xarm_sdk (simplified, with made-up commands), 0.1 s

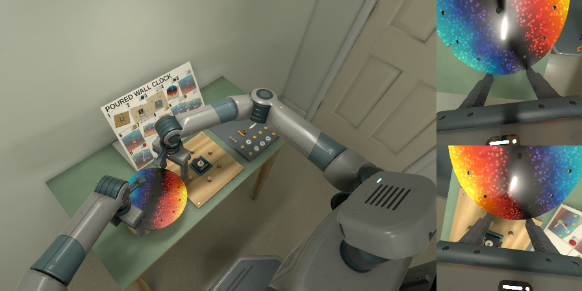R 624 8 75, 1 -1 -100, 97 23 0, 81. L 565 251 74, -1 1 -100, -97 -24 1, 81. Base. Camera 198 318 980, 35 -47 -81, -73 -68 8
right.set_servo_cartesian([624.0, 8.3, 74.9, 179.8, 0.7, 103.3])
right.set_gripper_position(536)
left.set_servo_cartesian([565.2, 250.8, 74.4, 179.6, 0.7, -76.3])
left.set_gripper_position(535)
base.move(0.0, 0.0, 0.0)

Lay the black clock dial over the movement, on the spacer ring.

right.set_servo_cartesian([604.1, -46.2, 77.0, 179.9, 0.0, 94.3])
right.set_gripper_position(533)
left.set_servo_cartesian([586.4, 191.8, 76.2, 179.9, -0.1, -85.6])
left.set_gripper_position(531)
base.move(-0.1, 0.0, 0.0)
